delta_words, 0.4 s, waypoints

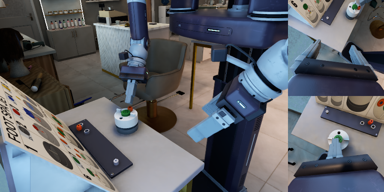R -68 326 597, -21 76 -62, -95 -1 31, 0. L 119 247 347, -53 78 33, 52 -1 86, 94. Base. Camera 1281, -2 46 89, 100 5 0

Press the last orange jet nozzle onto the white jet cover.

R left 28 up 8 near 5 tipaway 0 open 31 L right 0 tipaway 0 B499500500
